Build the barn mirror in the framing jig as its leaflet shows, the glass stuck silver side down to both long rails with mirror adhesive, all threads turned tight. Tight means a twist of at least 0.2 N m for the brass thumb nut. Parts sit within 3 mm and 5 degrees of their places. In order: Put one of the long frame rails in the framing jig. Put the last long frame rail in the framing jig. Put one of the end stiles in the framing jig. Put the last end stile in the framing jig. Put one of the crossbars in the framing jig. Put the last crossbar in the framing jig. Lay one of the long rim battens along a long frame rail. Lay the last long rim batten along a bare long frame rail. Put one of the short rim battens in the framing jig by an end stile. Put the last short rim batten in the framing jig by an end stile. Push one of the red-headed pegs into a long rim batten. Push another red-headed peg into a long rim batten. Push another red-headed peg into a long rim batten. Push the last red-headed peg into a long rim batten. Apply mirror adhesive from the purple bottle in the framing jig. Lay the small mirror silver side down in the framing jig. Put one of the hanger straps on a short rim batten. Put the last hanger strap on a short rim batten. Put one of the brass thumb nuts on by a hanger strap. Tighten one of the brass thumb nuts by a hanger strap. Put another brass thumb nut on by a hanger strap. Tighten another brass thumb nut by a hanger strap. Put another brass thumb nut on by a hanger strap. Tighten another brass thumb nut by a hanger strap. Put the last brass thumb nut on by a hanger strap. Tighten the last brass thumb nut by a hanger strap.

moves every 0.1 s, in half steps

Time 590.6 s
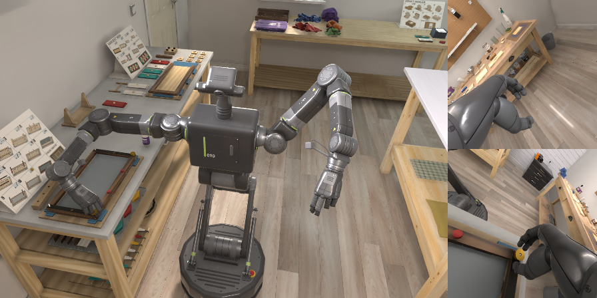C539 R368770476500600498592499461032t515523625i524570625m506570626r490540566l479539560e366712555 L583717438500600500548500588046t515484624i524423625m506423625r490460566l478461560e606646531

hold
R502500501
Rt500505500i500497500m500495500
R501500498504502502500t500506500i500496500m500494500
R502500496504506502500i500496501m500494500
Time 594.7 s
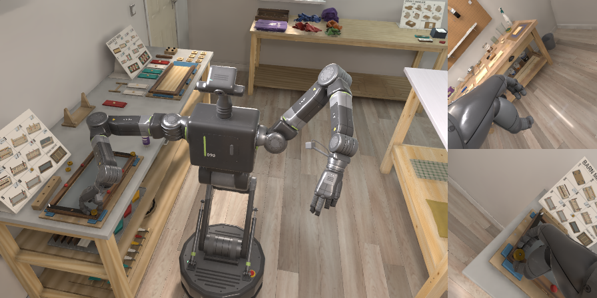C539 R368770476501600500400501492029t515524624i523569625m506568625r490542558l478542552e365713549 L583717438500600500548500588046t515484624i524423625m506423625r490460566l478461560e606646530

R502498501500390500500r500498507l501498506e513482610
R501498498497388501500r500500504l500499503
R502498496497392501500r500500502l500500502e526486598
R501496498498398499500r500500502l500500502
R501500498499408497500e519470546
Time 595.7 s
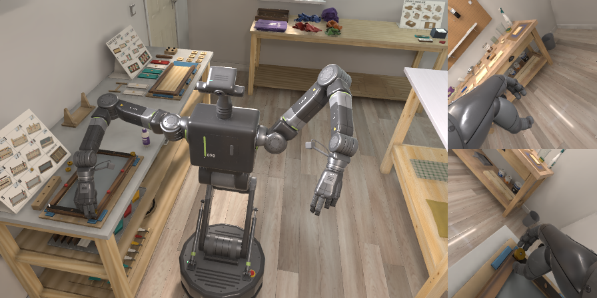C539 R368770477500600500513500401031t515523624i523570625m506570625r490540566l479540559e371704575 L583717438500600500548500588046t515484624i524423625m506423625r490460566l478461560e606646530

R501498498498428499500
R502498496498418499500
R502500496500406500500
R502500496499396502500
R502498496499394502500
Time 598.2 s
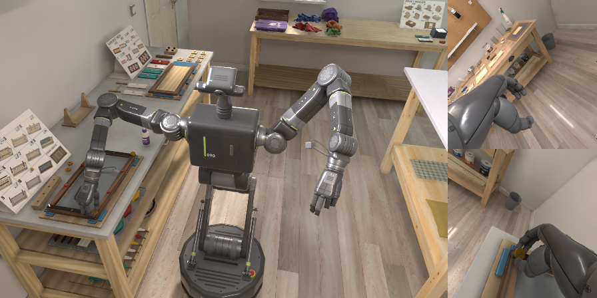C539 R368770477501600501459501409016t514532623i524564625m506563625r491541558l479541553e371703575 L583717438500600500548500588046t515484624i524423625m506423625r490460566l478461560e606646531

R502498496500586500500t503517494
R502498496502594501500t503516495i499491497m499491496r499501499l500501499
R500498496502604501500t503515495m500492497l500501499
R500498496501610503500r499501499
R499498497501612503500t503517494i498491497r500502499
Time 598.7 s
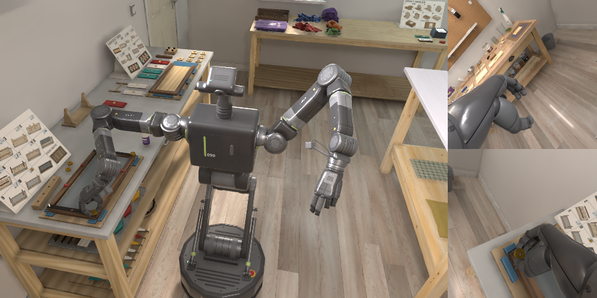C539 R368770477502600499403502475017t515531624i524564625m507562625r490542556l478542551e367710560 L583717438500600500548500588046t515484624i524423625m506423625r490460566l478461560e606646531

R499496497502608501500t503519493i498490497m499492496
R499496497502586501500t503521492m499491496
R499496497502562501500t503524491i498487496m499489496
R498496499502552501500t503525491
R498496499502548501500e501498459
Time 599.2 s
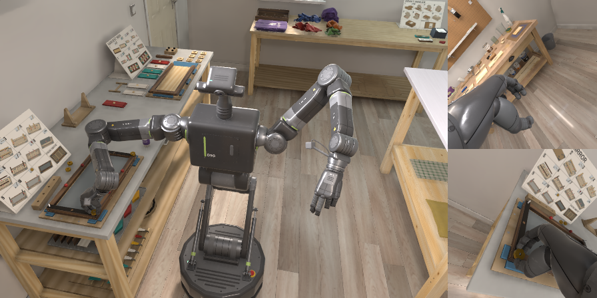C539 R368770476501600499408502540016t515531624i523563625m505561625r490543556l478542551e365717541 L583717438500600500548500588046t515484624i524423625m506423625r490460566l478461560e606646531

R498498499502540501500t503523492i498489496m500491496e501480465
R498496499502522501500t503520494i499490497m500493497
Rt503518494i499491497
Rt502517495i499492498m501494498
Rt502515496i499493498m501495498
Rt501509498i499496499m500497499
R500498500500498500500t500502500i500499500m499499500
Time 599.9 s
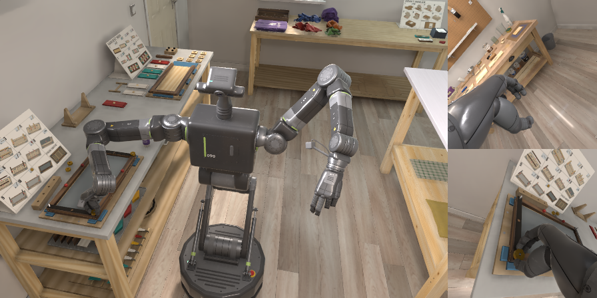C539 R368770476501600499415501552018t515529624i524563625m506562625r490543556l478542551e365715537 L583717438500600500548500588046t515484624i524423625m506423625r490460566l478461560e606646531

R500498500500494500500t500500499i500501500m499501500
R501498498500488500500t500499500i500502500
R501498498500470500500t500499499m500502499
R500500500500434500500t500498500i500503500m500503500
R500500500499404502500t500496500i500505500m500507500r500498502l500499502
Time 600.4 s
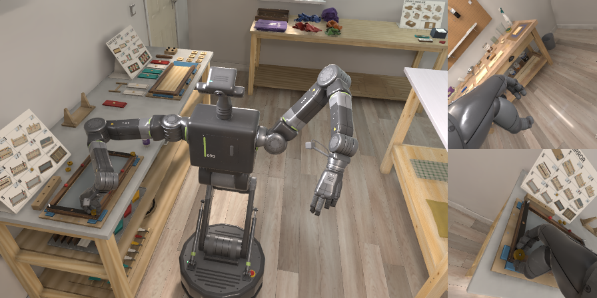C539 R368770476501600499407501537022t515527624i524565625m505564625r490543556l478542551e365714543 L583717438500600500548500588046t515484624i524423625m506423625r490460566l478461560e606646531

R500498500499390502500r500499504l500499503
R503498499497388501500i500502500m501504500r500498507l501498506
R503498499498390499500l500499504
R501498498498390499500r500500503l500500503
R501498498498396499500r500500502l500500502
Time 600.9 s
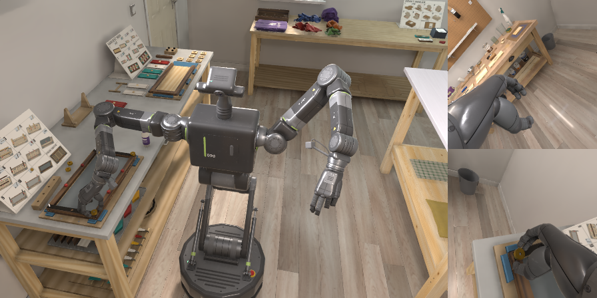C539 R368770477501600500423501436031t515524624i524570625m506570625r490541563l478540557e369709569 L583717438500600500548500588046t515484624i524423625m506423625r490460566l478461560e606646531

R501500498497402501500r500500502e521470554
R499498497496414500500r500500502e515464533
R499498497496428498500r500500502l501500501
R499496497498434499500r500499501
R499498497497432501500
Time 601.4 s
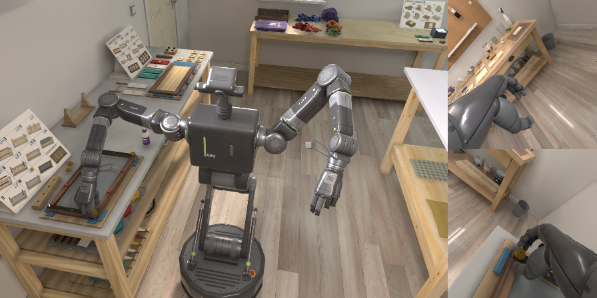C539 R368770477501600500482500402031t515523624i524570625m506570625r490541566l479540559e372703576 L583717438500600500548500588046t515484624i524423625m506423625r490460566l478461560e606646531

R499498497497432501500l500499501
R500498496498430499500
R502498496500424500500
R502498496499412502500
R502500496499400502500
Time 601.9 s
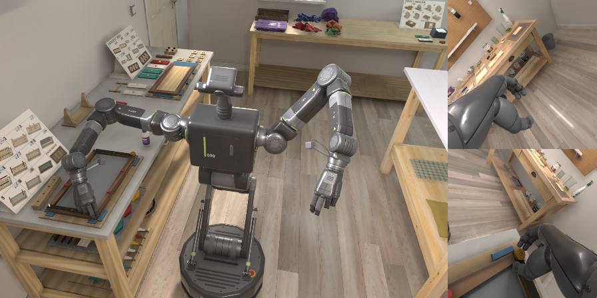C539 R368770477501600500553499415031t515523624i524570625m506570625r490540566l479539560e369707569 L583717438500600500548500588046t515484624i524423625m506423625r490460566l478461560e606646531

R502500496500394500500
R501498498500408500500
R501498498500446500500
R501498498500482500500
hold
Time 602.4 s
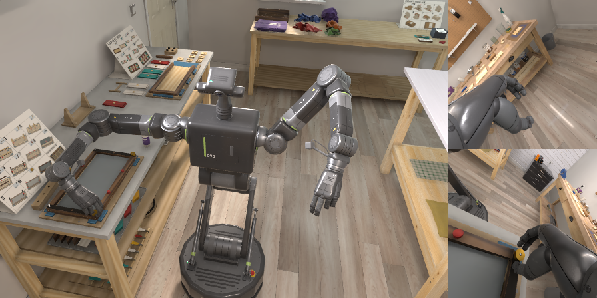C539 R368770476501600499592498462031t515523624i524570625m506570625r490540566l479539560e366712554 L583717438500600500548500588046t515484624i524423625m506423625r490460566l478461560e606646531

hold
R501500498503502503500t500504500i500496500m500496500
R501502498503506503500t500505500m500495500
R502500496504512502500i500496500m500495500
R501500498502524501500t500504500i500496500m500495500
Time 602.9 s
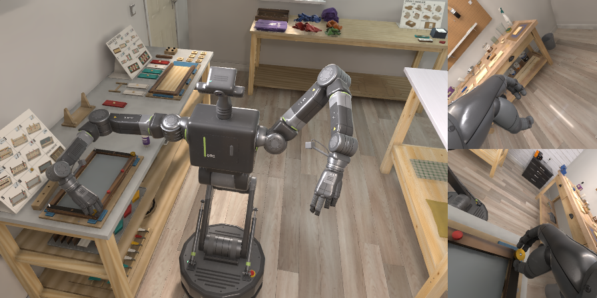C539 R368770476500600501591500458023t515528624i524566625m506565625r490540566l479539560e366712555 L583717438500600500548500588046t515484624i524423625m506423625r490460566l478461560e606646531

R501498498500556500500t501500500i500499500m500499500
R500498500500588500500t501512497i499495499m500495498r500500499l500501498
R502498501500598500500t503521493i499491497m499491496r500500497l501500497
R502498501500596500500t503527490i498487496m499487494l501500497
R501498498500588500500t504527489i498486495m499486493r500500497l501501497
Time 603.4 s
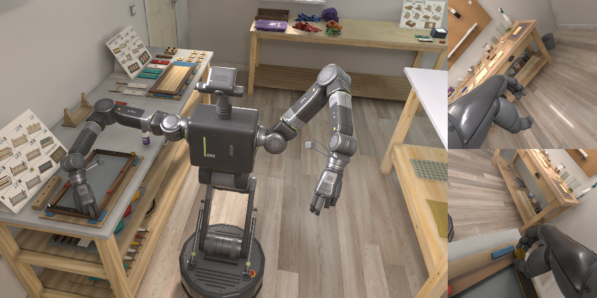C539 R368770477500600501542501409017t515532623i524563625m506564625r490540563l479539557e369706570 L583717438500600500548500588046t515484624i524423625m506423625r490460566l478461560e606646531

R501498498499576502500m499485493r500500497l501500497
R501498498499568502500t503525490i498487495m500486494r500500497l500500498
R501498498500566500500t502522492i498489496m500488495r500500497l500500498
R501498498500568500500t502518494i498491497m500490496r500501497l500500498e502496505
R501498498500568500500t502513496i499494498m499492497l500501498e498516499
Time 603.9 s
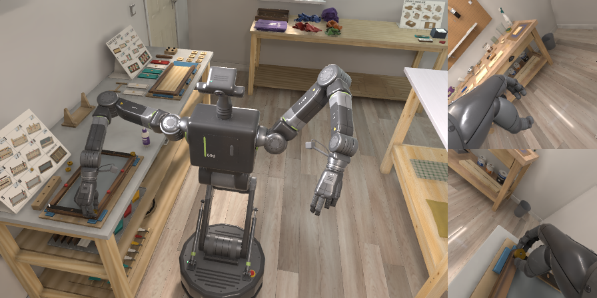C539 R368770477501600501479501402017t515532624i524563625m506564625r491540559l479540553e372701575 L583717438500600500548500588046t515484624i524423625m506423625r490460566l478461560e606646531

R501498498500572500500r500501498l500501498
R499498497500586500500t502515495i499493497m500491496e487532472
R499498497500600500500t501514495r499501499l500501499
R499498497499608502500t501520493i498489497m500488495
R499498497502608501500t502525490i498487496m499486494r499502499
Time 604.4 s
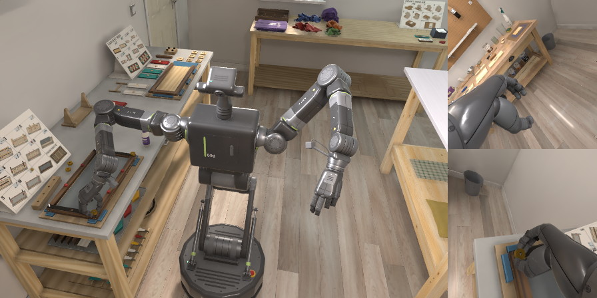C539 R368770476501600499415501448017t515531624i524563624m506564625r490541557l478541551e368708565 L583717438500600500548500588046t515484624i524423625m506423625r490460566l478461560e606646531

R498496499502610501500t502527489i498486496
R498498499502608501500t502528489m499485494
R498498499502586501500t502525491i498488496m500487495
R499496502502562501500t502524491i498490496m500488495e501512441
R499498502502550501500t503521493i498492497m500490496
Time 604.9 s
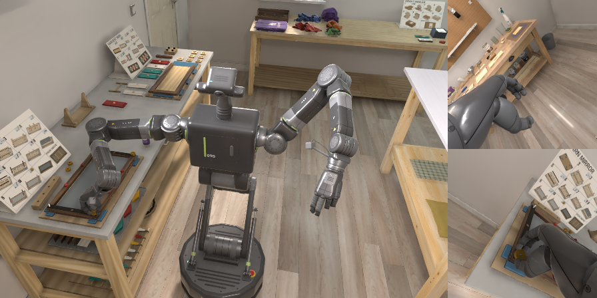C539 R368770476500600499404501527017t514530624i524561625m506563625r490543556l478541551e365716543 L583717438500600500548500588046t515484624i524423625m506423625r490460566l478461560e606646531

R499498502503546499500t502513496i499496498m500494497r500501499l500501499e501500463
R499498502501540498500i499496499m500493497e502484468
Rt501514496i499495499
R499496502500506500500t501517495i499493498m500491497
Rt502518495l500500501
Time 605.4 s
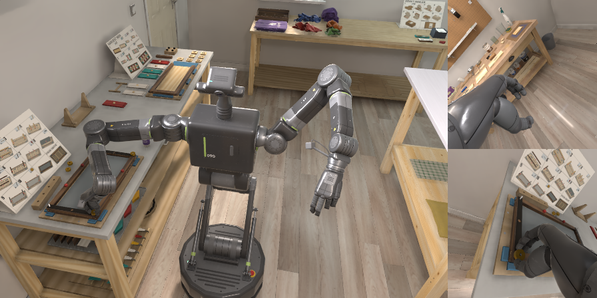C539 R368770476500600499414501552018t514530624i524562625m506563625r490543555l478542550e365714537 L583717438500600500548500588046t515484624i524423625m506423625r490460566l478461560e606646531

hold
Rt501511497i499496499m499495498
R500498500500498500500t500502500i500499500m500499500l500500499
R500498500500494500500t500499500i500501500m500501500
R502498501500488500500t500499500i500502500m500502500
R502498501500470500500t500499500i500503500m500502500
R500500500500434500500t500498500i500503500m500503500
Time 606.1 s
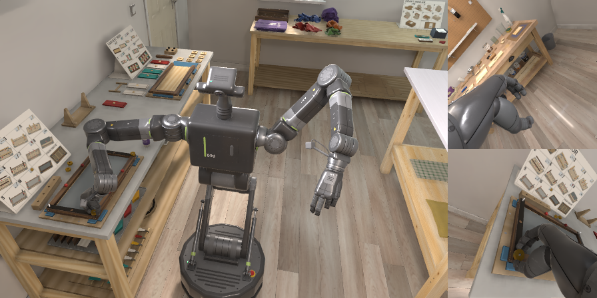C539 R368770476500600499411501546022t515527625i524564625m506565625r490544555l477542550e365714539 L583717438500600500548500588046t515484624i524423625m506423625r490460566l478461560e606646531

R500500500500404500500t500496499i500505500m500505499r500499502l501498502
R502500501499392502500r500498505l502497504
R503498499499388502500t500498500i500503500m500503500r500496505l501499504
R501498498499388502500r500498506l501499506
R501498498499390502500r500500504
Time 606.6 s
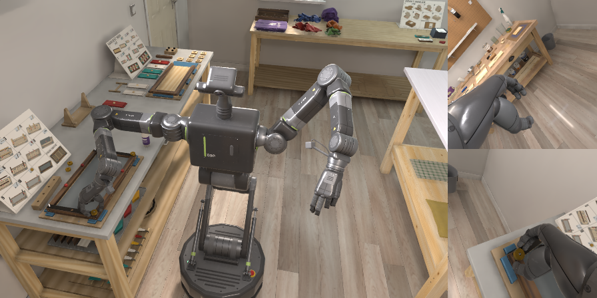C539 R368770477500600500412500452032t514523624i524569625m506570625r490540561l478540555e367710564 L583717438500600500548500588046t515484624i524423625m506423625r490460566l478461560e606646531

R501498498498396499500r500501503l500499504
R501498498498402499500r500500502l500500502
R501498498497414501500r500500502e515464533
R499498497497426501500
R499498497498432499500r500500501
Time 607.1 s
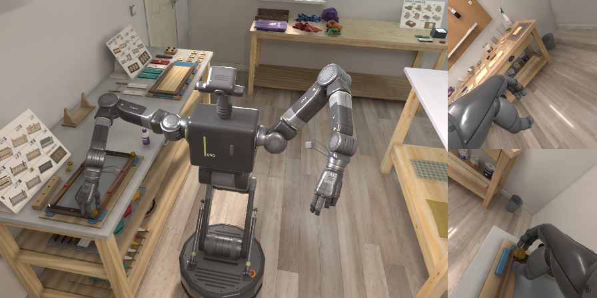C539 R368770477499600500470500405032t514523624i524569625m507570625r490540565l478539559e372703576 L583717438500600500548500588046t515484624i524423625m506423625r490460566l478461560e606646530

R498498495498434499500
R499498497498434499500
R499498497498432499500
R502498496497426501500
R502498496499416502500
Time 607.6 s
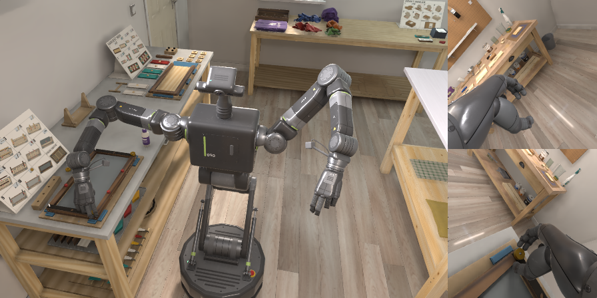C539 R367770477500600499537499407032t514523624i524570625m507570625r490540566l478539559e370706572 L583717438500600500548500588046t515484624i524423625m506423625r490460566l478461560e606646531

R502498496500406500500
R502498496500398500500
R502500496499402502500
R501500498500438500500
R501498498502476501500
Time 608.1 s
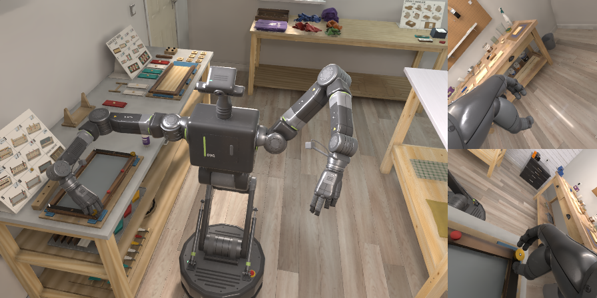C539 R368770476501600498592498461032t514523624i524570625m507570625r490540566l478539559e366712555 L583717438500600500548500588046t515484624i524423625m506423625r490460566l478461560e606646531

R502498501
hold
Rt501504500i500498500m500497500
R501502498504504502500t501506500i500496500m500495500
R501502498505506503500m500495500
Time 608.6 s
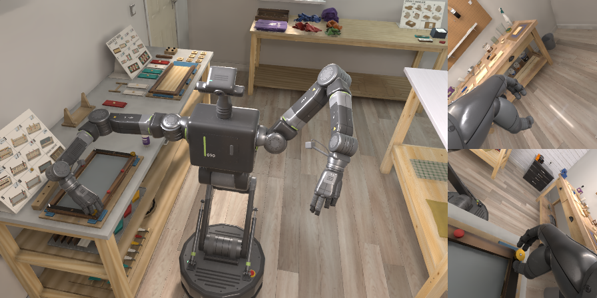C539 R368770477500600499592499461026t515526624i524568625m506567625r490540566l478539559e366712555 L583717438500600500548500588046t515484624i524423625m506423625r490460566l478461560e606646531

R502500496504512502500t500505500i500496500m500495500
R502498496502526501500t500501500i500498500m500499500
R503498499500560500500t501513496i499495499m499495498r500500499l501500499
R502500501499590502500t502526491i498490497m499489495r500500497l501500497
R502498501499600502500t504531487i498487495m499485493
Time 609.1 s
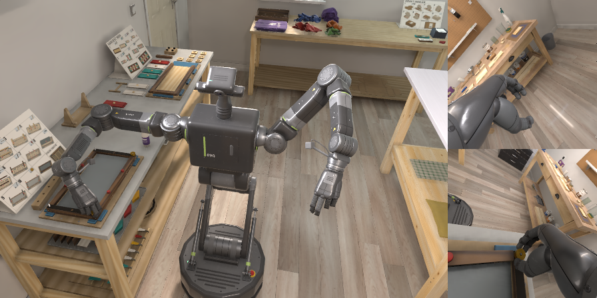C539 R368770476500600501575501434018t515531624i524563625m506564625r490540565l479539559e367709564 L583717438500600500548500588046t515484624i524423625m506423625r490460566l478461560e606646531

R503498499498596499500t504527489r500500497l500500497
R501498498498586499500m500484493r500500497
R502496496500574500500t503525490i498488496m500485494l501501498
R502498496500568500500t503523491i498489496m500486494r500500497l501501498
R501498498500568500500t503521492i498490497m500487495l500501498e507490514
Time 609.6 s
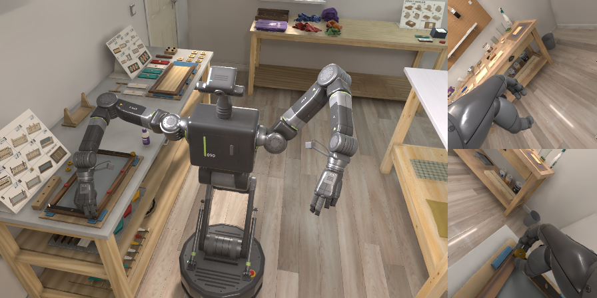C539 R368771477500600501507501400016t515532624i524563624m506564625r490540561l479540554e371701574 L583717438500600500548500588046t515484624i524423625m506423625r490460566l478461560e606646531

R503498499500568500500t502518494i498492498m500488496r500501497l500500498
R501498498500570500500t502517495m499490497l500501498e498516499
R501498498500574500500t502514496i498493498m499491497r500501498
R501498498500586500500t502512496i498494498r500501499l500501499
R499498497502598501500t502510497i498495499m500493497
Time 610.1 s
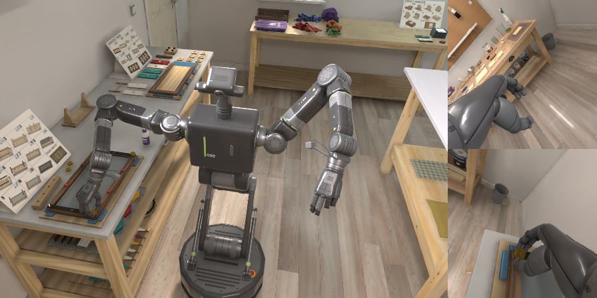C539 R368770477501600500439501421017t515532624i524564625m506565626r490541557l479541551e370705572 L583717438500600500548500588046t515484624i524423625m506423625r490460566l478461560e606646531

R499498497502606501500t501509497m500492497r499501499
R499498497500610500500t500511497i499493498m500492497r499501499
R498498499500612500500t500513496m500491497
R500498500502606501500m500492497e489536400
R500498500504582502500
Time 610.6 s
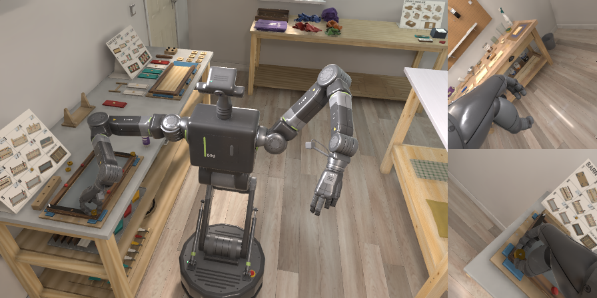C539 R368770476501600498400501506017t515531624i524563625m506564625r490542556l478542551e365714549 L583717438500600500548500588046t515484624i524423625m506423625r490460566l478461560e606646531

R500498500504558502500
R501498503502550501500
R501498503500548500500e502498461
R499498502501538498500e501480470
hold
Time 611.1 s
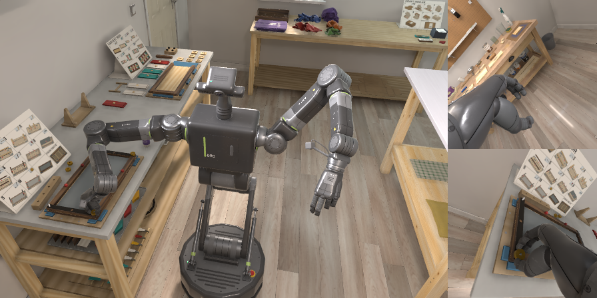C539 R368770476500600499413501550017t514531624i524562625m506564625r490542556l478542551e365715537 L583717438500600500548500588046t515484624i524423625m506423625r490460566l478461560e606646531

R501498503500506500500
R501498503
Rt503513496i499496499r500501500
R500498500
hold
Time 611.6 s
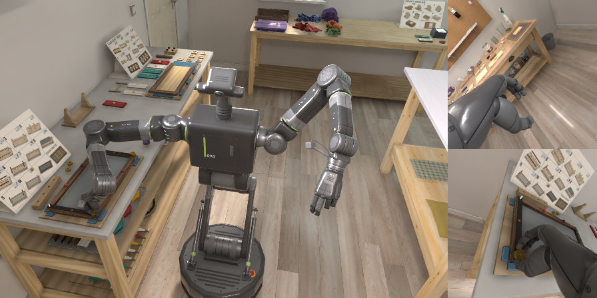C539 R368770476500600499415501552017t514530624i524562625m506564625r490543556l478542551e365715537 L583717438500600500548500588046t515484624i524423625m506423625r490460566l478461560e606647531

hold
hold
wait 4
R500498500500498500500t503510498i499497499m500494498
R501498503500494500500t501503499i500499499m500498499
R501498503502490501500t500499500i500501500m500501500
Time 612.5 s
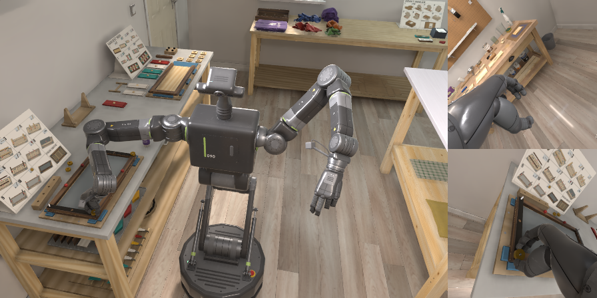C539 R368770476500600499413501549019t515529624i524563625m506564625r490543556l478542551e365714537 L583717438500600500548500588046t515484624i524423625m506423625r490460566l478461560e606647531

R502498501502480501500i500501500
R501498498500446500500t499499500i500502500m500503500
R500498500498412499500t499498500i500503500m500503500
R501498503499394502500t499495500i500505500m500505500r500499501l500499501
R502498501499390502500r500500503
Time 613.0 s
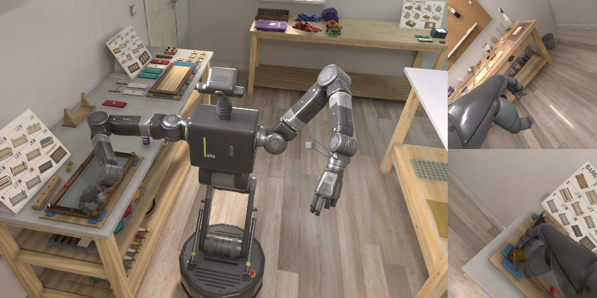C539 R368770477500600500401500486028t514525625i524568625m506569625r490542557l478541552e365713551 L583717438500600500548500588046t515484624i524423625m506423625r490460566l478461560e606647531

R501498498499390502500t500498500r500498506l501498505
R502498496497388501500r500499503l501499504
R502498496497392501500t501500500i499501501r500497504e527488594
R501498498498398499500r500498503l500500502
R499498497498412499500r500499503e518472543
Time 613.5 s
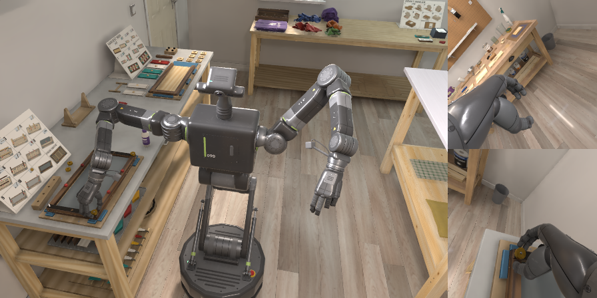C539 R368771477500600500447500415031t515524624i524570626m506570625r490539563l479540556e371709575 L583717438500600500548500588046t515484624i524423625m506423625r490460566l478461560e606647531

R499496497498424499500r500500502l500500502e510462518
R500496496498430499500l500500502
R498496495496434500500r500501501
R499498497497432501500r500501501
R499498497499432502500l501500501
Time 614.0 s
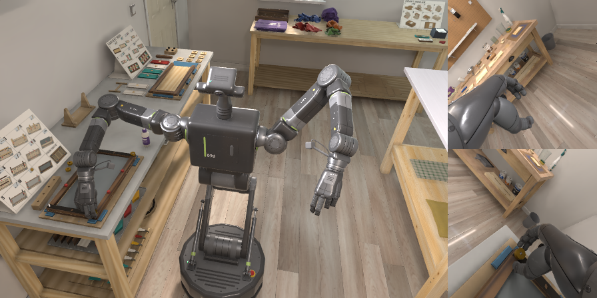C539 R368770477500600499515499401031t515524624i523570626m506570625r490540566l478540559e372705576 L583717438500600500548500588046t515484624i524423625m506423625r490460566l478461560e606646531

R500498496500426500500
R502500496500416500500
R502498496498408499500
R502498496497400501500
R502498496499396502500
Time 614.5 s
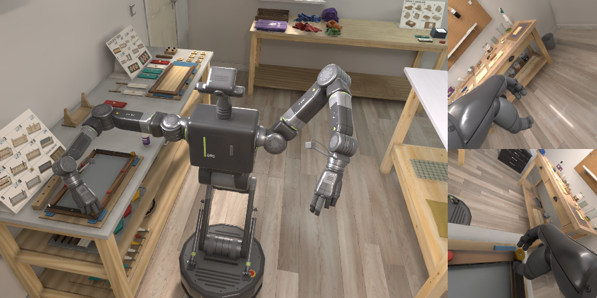C539 R368770476500600498582498443031t515524624i523570626m506570625r490540566l479540559e367710563 L583717438500600500548500588046t515484624i524423625m506423625r490460566l478461560e606647531

R501500498502430501500
R501498498502470501500
hold
hold
R503500499502504501500t500503500i500496500m500498500
